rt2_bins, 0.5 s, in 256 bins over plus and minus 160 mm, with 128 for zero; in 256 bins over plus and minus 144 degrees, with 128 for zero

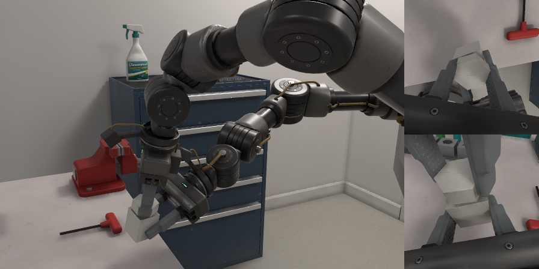R 630 321 70, 55 74 -39, 84 -48 27, 43. L 619 332 124, 27 -7 -96, 42 -89 18, 43. Camera 298 928 435, 32 -91 -26, -94 -33 0

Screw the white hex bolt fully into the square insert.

0 128 128 128 128 128 128 177 129 128 127 142 131 76 163
